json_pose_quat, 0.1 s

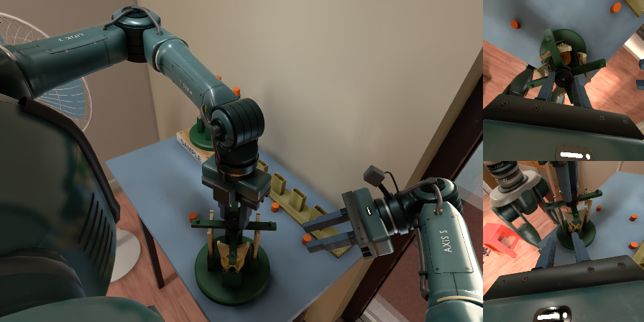R 442 -109 983, -66 56 -50, 65 76 0, 32. L 357 10 986, 0 0 -100, 31 -95 0, 32. Base. Camera 120 -270 1430, 51 58 -64, 77 -63 4
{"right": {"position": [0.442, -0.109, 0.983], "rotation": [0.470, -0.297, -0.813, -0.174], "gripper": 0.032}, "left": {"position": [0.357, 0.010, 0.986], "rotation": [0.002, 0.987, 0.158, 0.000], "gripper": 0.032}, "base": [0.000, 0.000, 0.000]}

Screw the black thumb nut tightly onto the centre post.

{"left": {"position": [0.357, 0.010, 0.984], "gripper": 0.023}}
